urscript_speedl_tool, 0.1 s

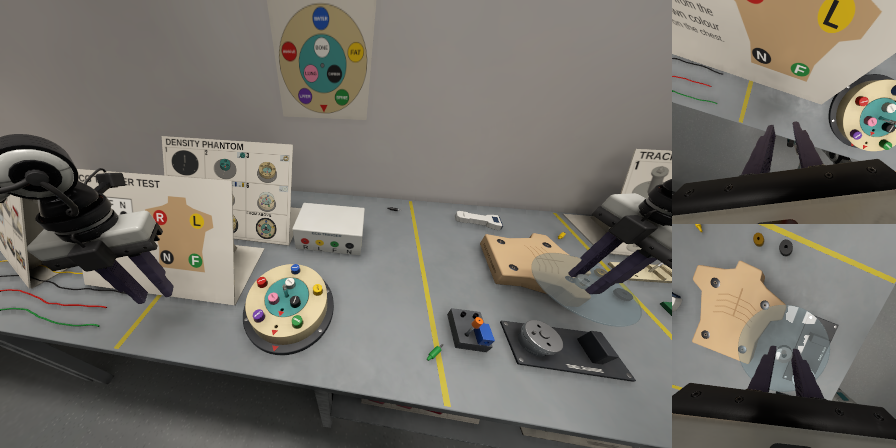R 506 382 265, 1 100 0, 7 0 -100, 29. L -348 379 236, 0 100 0, 95 0 32, 33. Base. Head 0 41. Camera 516, 0 66 75, 100 0 0

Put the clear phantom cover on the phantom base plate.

speedl(in_tool([-0.244, -0.024, 0.002, 0.00, 0.00, 0.00]), a=5) # right
rq_move(222) # right
speedl(in_tool([0.000, 0.000, 0.000, 0.00, 0.00, 0.00]), a=5) # left
rq_move(189) # left
set_base([0.000, 0.000, 0.00])
set_head([0.00, 0.00])
